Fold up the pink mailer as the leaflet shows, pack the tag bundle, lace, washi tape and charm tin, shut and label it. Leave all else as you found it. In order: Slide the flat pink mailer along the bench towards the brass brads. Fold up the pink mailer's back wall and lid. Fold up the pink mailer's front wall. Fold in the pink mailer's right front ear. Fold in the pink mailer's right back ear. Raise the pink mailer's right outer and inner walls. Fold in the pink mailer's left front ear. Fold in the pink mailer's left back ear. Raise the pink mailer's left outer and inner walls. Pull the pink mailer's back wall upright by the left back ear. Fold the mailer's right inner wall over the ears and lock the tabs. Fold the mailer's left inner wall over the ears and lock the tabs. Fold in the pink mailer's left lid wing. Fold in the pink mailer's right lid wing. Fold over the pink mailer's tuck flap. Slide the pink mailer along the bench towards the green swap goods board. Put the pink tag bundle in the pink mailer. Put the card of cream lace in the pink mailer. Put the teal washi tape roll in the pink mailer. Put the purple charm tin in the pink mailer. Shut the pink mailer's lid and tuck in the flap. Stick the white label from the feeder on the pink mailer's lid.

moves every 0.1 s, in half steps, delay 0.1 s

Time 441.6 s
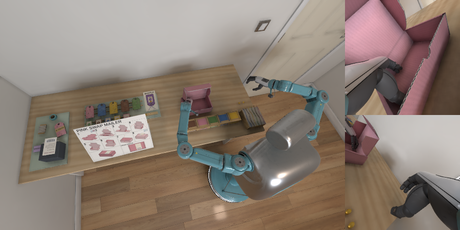C566 R651746423479595523436469570055t515512624i521582625m504582626e747727385 L535782394500600501473501404096t516510622i521394624m504395625e520737300

Lt497508497 B501509500
Lt502509497 B501509500
Lt502509496 B500508500
Lt501509496m499496499 B500507500
Lt500510496 B500505500
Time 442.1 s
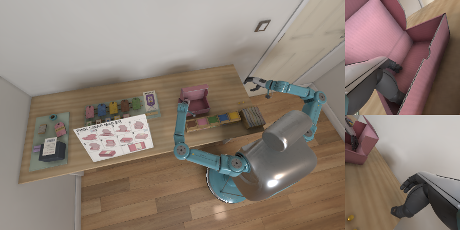C566 R647746421479595523436469570055t515512624i521582625m504582626e743727383 L530782393500600501473501404096t516510622i521394624m504394626e516737298

Lt497510496m499495499 B501504500
Lt502510496
Lt501510496
Lt503510496m498494499 B500501500
Lt502511496 B500502500
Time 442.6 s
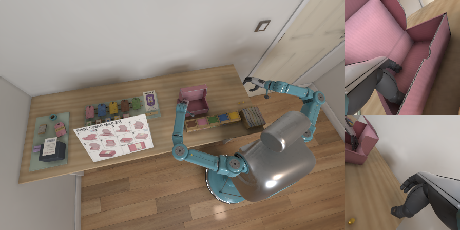C566 R645746421479595523436469570055t515512624i521582625m504582626e741727383 L529782392500600501473501404096t515511622i521394624m505395626e514737298

Lt498510496 B500504500
Lt501511496 B500506500
Lt500511496 B500507500
Lt503511495m498493498 B501508500
Lt502511495 B501509500
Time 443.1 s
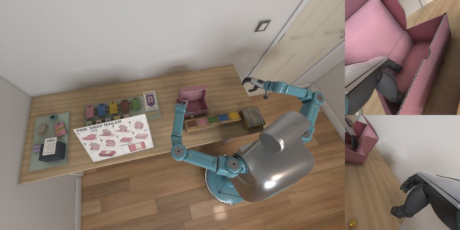C566 R643746420479595523436469570055t515512624i521582625m504582626e739727382 L527782391500600501473501404096t515511622i521394624m504395626e512737297

Lt498511495 B501510500
Lt502512495 B500510500
Lt501513495 B501510500
Lt501513495m498493499 B501510500
Lt498513495 B501510500
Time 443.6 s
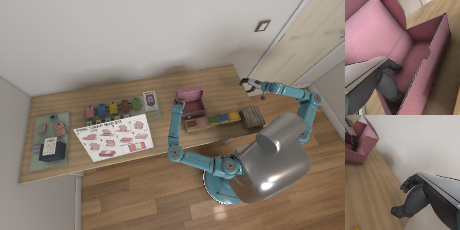C566 R638746418479595523436469570055t515512624i521582625m504582626e734727380 L522782390500600501473501404096t515511622i521394624m504394625e507737295

Lt502513495m498492499 B500509500
Lt499513494 B500508500
Lt504513494 B501507500
Lt502513494m499492498 B501506500
B500504500
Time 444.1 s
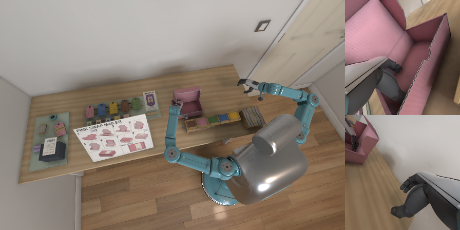C566 R633746417479595523436469570055t515512624i521582625m504582626e729727379 L517782388500600501473501404096t513511623i521394624m504395626e502737294

Lt504514494 B500503500
Lt503514494
hold
B500502500
Lm498491497 B500504500
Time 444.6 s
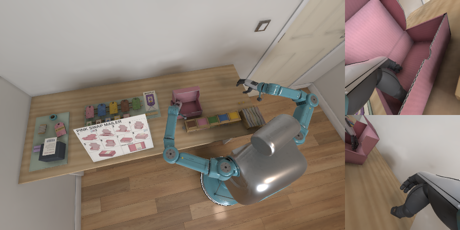C566 R632746416479595523436469570055t515512624i521582625m504582626e728727378 L516782388500600501473501404096t515511623i521394624m504395626e501737294

Lt502513494 B500505500
Lt502512495 B501506500
Lt503510495 B501507500
Lt503509496 B501509500
Lm498491498 B500510500
